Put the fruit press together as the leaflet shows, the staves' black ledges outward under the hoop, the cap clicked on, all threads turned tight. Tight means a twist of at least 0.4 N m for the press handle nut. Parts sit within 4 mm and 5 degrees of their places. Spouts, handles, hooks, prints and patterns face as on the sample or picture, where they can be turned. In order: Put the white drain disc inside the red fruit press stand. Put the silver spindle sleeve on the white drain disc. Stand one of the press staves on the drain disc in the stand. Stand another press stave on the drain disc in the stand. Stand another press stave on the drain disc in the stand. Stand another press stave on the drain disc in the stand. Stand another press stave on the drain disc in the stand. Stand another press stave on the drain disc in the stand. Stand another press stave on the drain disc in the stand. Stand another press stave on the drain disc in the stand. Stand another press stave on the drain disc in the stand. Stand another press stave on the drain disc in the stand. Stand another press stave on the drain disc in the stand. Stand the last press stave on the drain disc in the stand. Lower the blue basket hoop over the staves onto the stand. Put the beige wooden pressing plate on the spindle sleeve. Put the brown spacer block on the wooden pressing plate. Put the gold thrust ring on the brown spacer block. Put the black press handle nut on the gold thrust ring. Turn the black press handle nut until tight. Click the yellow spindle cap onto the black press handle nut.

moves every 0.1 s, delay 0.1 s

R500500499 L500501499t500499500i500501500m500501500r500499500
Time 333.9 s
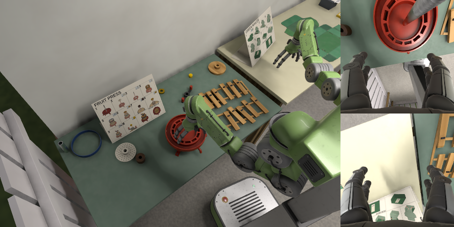C556 R687761527500600500408500461126t518426647i518574647m482574647r482426647e685711450 L526761393500600500592500538126t518574647i518426647m482426647r482574647e580725344

R499502496t500506500i500494500m500494500r500506500 L495503499500503501500t500494500i500506500m500506500r500494500
R497504492t500512500i500489500m500489500r500511500 L487506499500509503500t500488500i500512500m500512500r500488500
R495508487t500511500i500489500m500489500r500511500 L475511498500517505500t500489500i500511500m500511500r500489500
R492511481t500509499i500490499m500490499r500510499 L461516498500525508500t500491500i500511500m500511500r500489500
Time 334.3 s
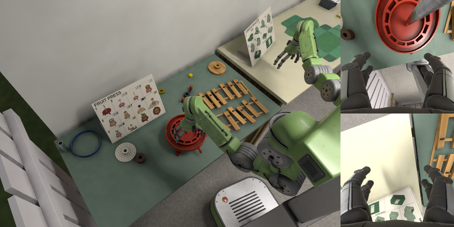C556 R686763523500600500408500461108t518438647i518562647m482562647r482438647e684715448 L518764393494600500598506520107t518562647i518438647m482438647r482562647e577730346

R490515475500500501500t500506500i500489500m500489500r500511500 L451520498499531511500t500494500i500511500m500511500r500489500e481522510
R487519470t500505500i500489500m500489500r500511500 L446522498498534513500t500495500i500511500m500511500r500489500
R487521467t500505500i500488500m500488500r500512500 L444522498496536513500t500495500i500511500m500511500r500489500
R487521465500501501500t500507500i500489500m500489500r500511500 L444522498494536514500t500493500i500511500m500511500r500489500
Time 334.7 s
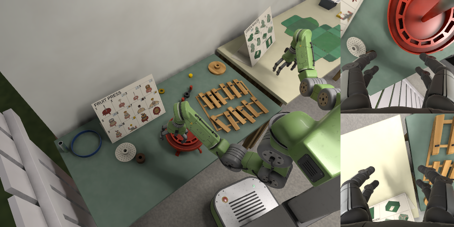C556 R681770512499600501408499461090t518445647i518550647m482550647r482450647e682731437 L497772394480598503595520476089t518555647i518450647m482450647r482550647e568740351

R486522465t500508500i500489500m500489500r500511500 L444522498493536515500t500492500i500511500m500511500r500489500
R486523465499500501500t500508500i500488500m500488500r500512500 L444522498491536515500t500492500i500511500m500511500r500488500
R487523466t500509500i500488500m500488500r500512500 L444522498489535515500t500491500i500512500m500512500r500488500
R487523466499500501500t500509500i500488500m500488500r500512500 L445522498488534515500t500491500i500505500m500505500r500495500
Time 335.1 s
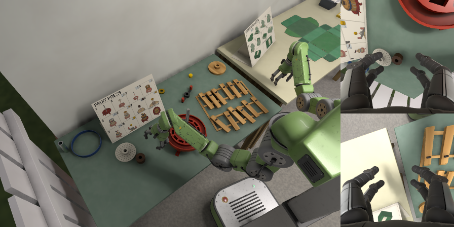C556 R674780495498600501407498462062t518456647i518534647m482534647r482466647e680744424 L469782394461592505559529424063t518543647i518465647m482465647r482535647e559745353

R486522467t500509500i500495500m500495500r500505500 L445522498487533516500t500492500i500505500m500505500r500495500
R488521468t500511500i500495500m500495500r500505500 L445522498485533516500t500489500
R489520472499500501500i500499500m500499500r500501500 L446522498484531516500t500495499i500510498m500510498r500490498
R490518475t500509498i500483496m500483496r500517496 L448521499484529515500t500484496i500526492m500526492r500474492
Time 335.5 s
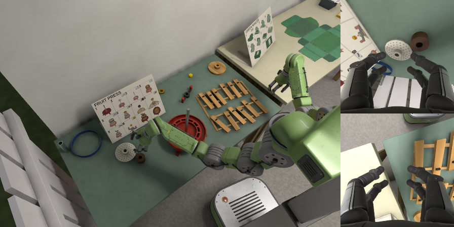C556 R669787483497600501407497462046t518467647i518529647m482529647r482471647e678752411 L447790394447585508517519403048t518534647i518469647m482469647r482530647e550744355

R492515479t500502500i500499500m500499500r500501500 L456520499485525513500t500497499i500503499m500503499r500498499
R494513483500501501500t500505499i500494499m500494499r500506499 L466520499487519511500t500501501i500492502m500492502r500509502
R496510488t500501501i500507501m500507501r500493501 L479519499492512508500
R498508491 L492516500497506504500
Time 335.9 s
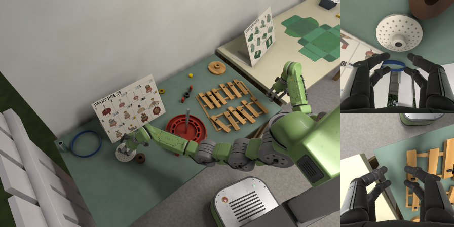C556 R665792476496600501407497463035t518473646i518523646m482523646r482477646e678755403 L431799394438578509486501401043t518531646i518472646m482472646r482529646e541739357

R499505495 L499511500
L501505500500500501500
R501502500 Li500499500m500499500
hold
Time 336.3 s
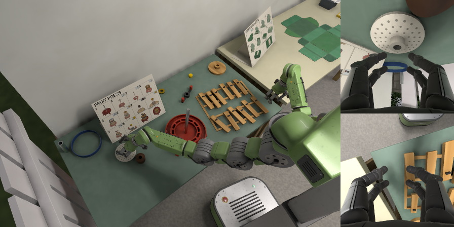C556 R665793474496600500407497463040t518472647i518528646m482528646r482472646e678756402 L431801394437577510485500401046t518531647i518469647m482469647r482531647e540739357

hold
hold
R501502499
R502503499 L501500499
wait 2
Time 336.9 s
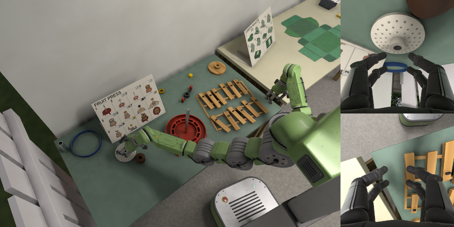C556 R665793474496600500407496463040t518472647i518528646m482528646r482472646e678756401 L431801394437577510485500401046t518531647i518469647m482469647r482531647e540739357

L501501500
L501505499
L501510499
L501512499
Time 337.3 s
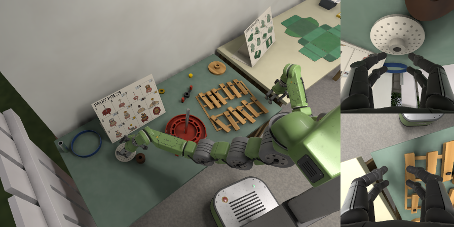C556 R665793474496600500407496463040t518472647i518528646m482528646r482472646e678756402 L431804394437577510485500401046t518531647i518469647m482469647r482531647e540739357

L501512500
R501502500 L501511500
L501509500
L501505500
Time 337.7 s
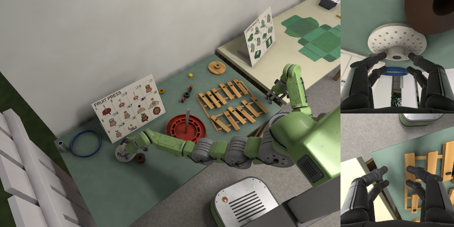C556 R665793474496600500407496463040t518472647i518528646m482528646r482472646e678756402 L431808394437577510485500401046t518531647i518469647m482469647r482531647e539738357

L501502500
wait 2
Lt500494500i500505500m500505500r500494500
Lt500489500i500511500m500511500r500489500
Lt500488500i500512500m500512500r500488500
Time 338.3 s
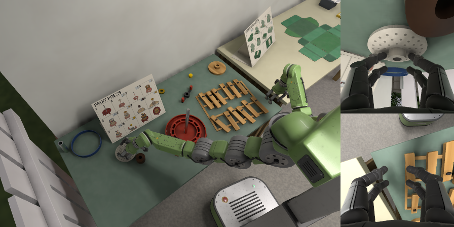C556 R665793474496600500407496463040t518472647i518528646m482528646r482472646e678756402 L431808394436577510485500401042t518529647i518471646m482471647r482528647e538738358

Lt500498500i500501500m500502500r500498500
Lt500492497i500511497m500509497r500491497
Lt500485494i500522492m500518492r500481492
Lt500480491i500529487m500525488r500475488
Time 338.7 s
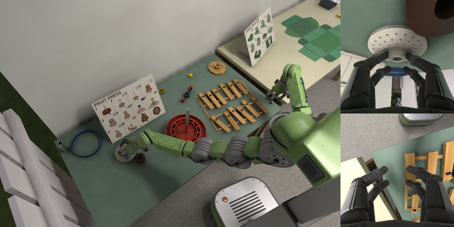C556 R665793474496600500407496463040t518472647i518528646m482528646r482472646e678756402 L431808394436577510485500401031t518523646i518476646m482486644r482514644e538738358

Li500528488m500518492r500482492
Lt500477491i500531487m500512495r500488495
Lm500511496
Lt500478492
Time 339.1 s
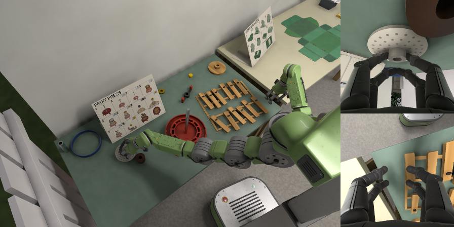C556 R665793474496600500407496463040t518472647i518528646m482528646r482472646e678756402 L431808394437577510485501401030t518522646i518476646m482494640r482505640e538738358

hold
hold
L500493499
L501482500
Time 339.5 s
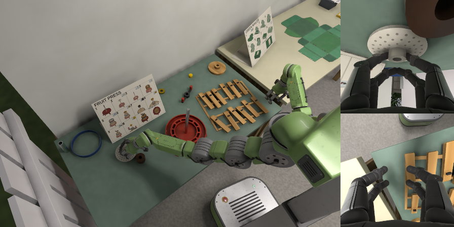C556 R665793474496600500407496463040t518472647i518528646m482528646r482472646e678756402 L432808394437577510485500401030t518522646i518477646m482494641r482505641e539739357

L505469502500501500500t500480493i500528490m500509496r500491496
L515461504499502500500t500481494i500526491m500507497r500493497
L527456508499504499500t500480493i500528489m500509496r500491496
L537456511498506498500t500478491i500531487m500512494r500488494
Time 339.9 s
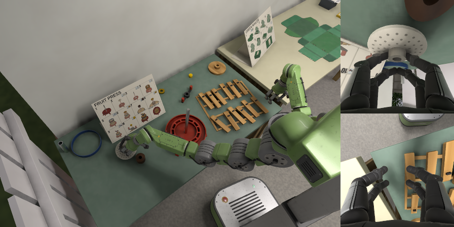C556 R665793474496600500407497463040t518472647i518528646m482528646r482472646e678756402 L436795395437577511483499402030t518522647i518476646m482494641r482506641e547743355

L542456512498507498500
L543456513498507498500
L542456513498506498500
L542457513499506498500
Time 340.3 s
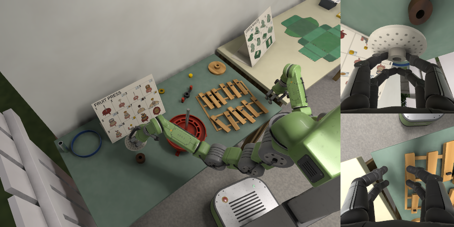C556 R665793474496600500407496463040t518472647i518528646m482528646r482472646e678756402 L454776400441579514473497404030t518522647i518476646m482494641r482505641e557746354

L543457513499507498500e512498504
L543456512498507498500e509496506
L542456512498507498500e506493507
L542457513499507498500
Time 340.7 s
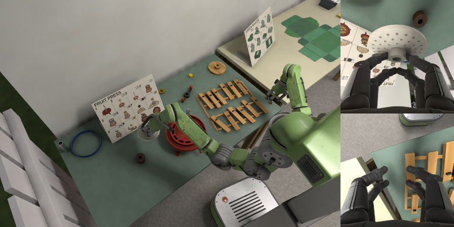C556 R665793474496600500407496463040t518472647i518528646m482528646r482472646e678756402 L474755406444581519462495408030t518522647i518476646m482494641r482505641e563745355

L543458513499507498500
L544458513499506498500
L545459513501505498500
L546462513502504498500
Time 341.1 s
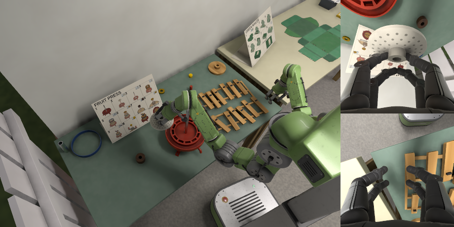C556 R665793474496600500407496463040t518472647i518528646m482528646r482472646e678756402 L491739411448582523455495411030t518522647i518476646m482494641r482505641e567740358

L548471514505500498500
L549480514508496499500
L545490513506495503500
L538498511502495505500
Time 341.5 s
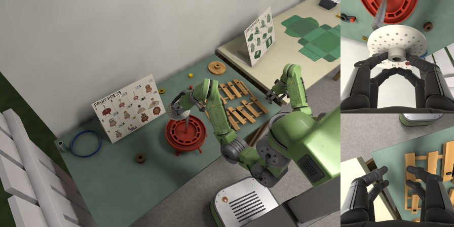C556 R665793474496600500407496463040t518472647i518528646m482528646r482472646e678756402 L514727417446579528457503410030t518522647i518476646m482494641r482505641e576737358

L525505508500496505500
L512509504499498503500
L504507501
L501503499
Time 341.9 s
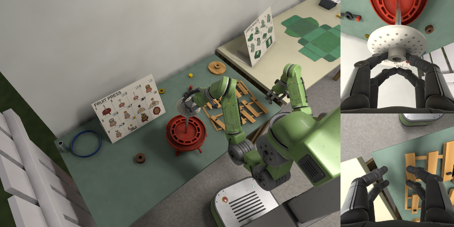C556 R665793475496600500407496463040t518472647i518528646m482528646r482472646e678756402 L521729420441577525460500408030t518522647i518476646m482494641r482505641e580740357

hold
hold
hold
hold
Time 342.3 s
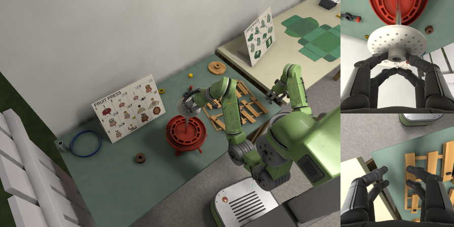C556 R665793474496600500407496463040t518472647i518528646m482528646r482472646e678756402 L521730420441577526460500408030t518522647i518476646m482494641r482505641e580740357

L500501499
hold
L500501498
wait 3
L500504498
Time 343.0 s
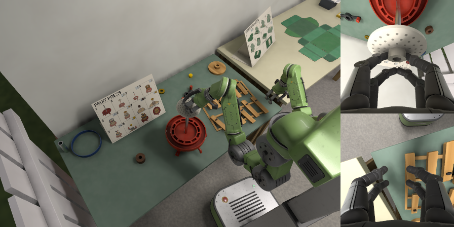C556 R665793474496600500407496463040t518472647i518528646m482528646r482472646e678756402 L521730420441577526460500408030t518522647i518476646m482494641r482505641e580740357

L500508498501500500500
L500510498
L501510498e500505499
L501514498e501506498
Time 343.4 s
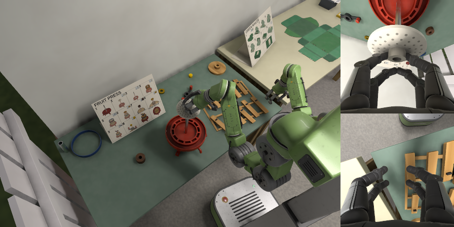C556 R665793474496600500407496463040t518472647i518528646m482528646r482472646e678756402 L520734419441577526460501408030t518522647i518476646m482494641r482505641e581743355

Re499499503 L500519499e502508496
L500526499
L500531499
L501535498
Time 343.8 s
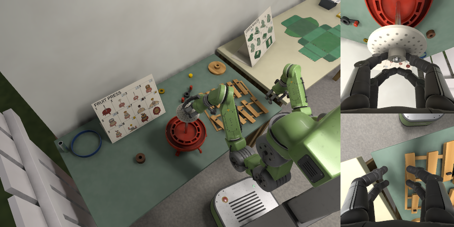C556 R665793474496600500407496463040t518472647i518528646m482528646r482472646e678756402 L520746419441577526460501408030t518522647i518476646m482494641r482505641e583748350

L501535498
L501536499
L501536499i499532487
L501536499i499532487
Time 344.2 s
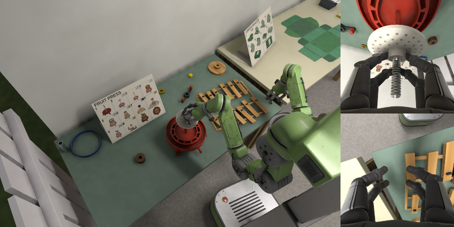C556 R665793474496600500407496463040t518472647i518528646m482528646r482472646e678756402 L520760419441577526460500408030t518522647i518476646m482494641r482505641e587752343

L501535499i499532487
L500535499i499531487
L500535499i499531487
L501536498i499531487
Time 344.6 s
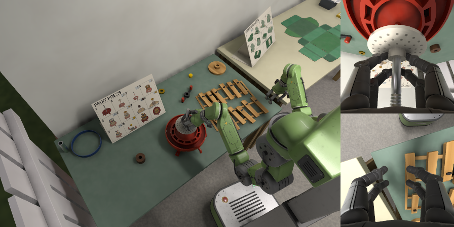C556 R665793474496600500407496463040t518472647i518528646m482528646r482472646e678756402 L520775419441577526460500408030t518522647i518476646m482494641r482505641e589755338

L501535499i499531487
L501532499i499531487
L501528499i499531487
L501523499i499531487
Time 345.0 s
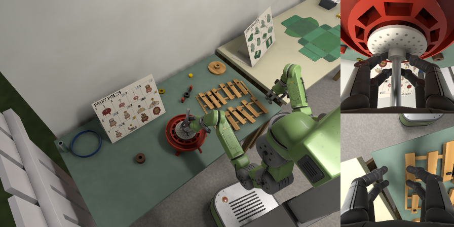C556 R665793474496600500407496463040t518472647i518528646m482528646r482472646e678756402 L520789419441577526460500408030t518522647i518476646m482494641r482505641e591757335

L500516499t501478491i499531487
L500508498i499531487
Li499531487
Li499531487
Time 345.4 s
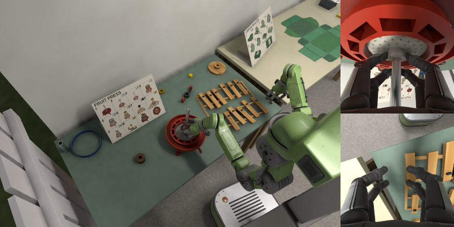C556 R665793474496600500407496463040t518472647i518528646m482528646r482472646e678756402 L520793419441576526460500408030t519522647i518476646m482494641r482505641e591757334

Li499531487
L500502499t500484494i499524491m500509496r500491496
Lt500494499i500509498m500503499r500497499
L500503499t500501500i500499500m500499500r500501500
Lt500501500i500499500m500499500r500501500
Lt500502500i500499500m500498500r500502500
Lt500502500i500498500m500498500r500502500
Lt500506500i500494500m500492501r500508501
Lt500513500i500487500m500480504r500520504
L500501499t501514500i500486500m500480504r500521504
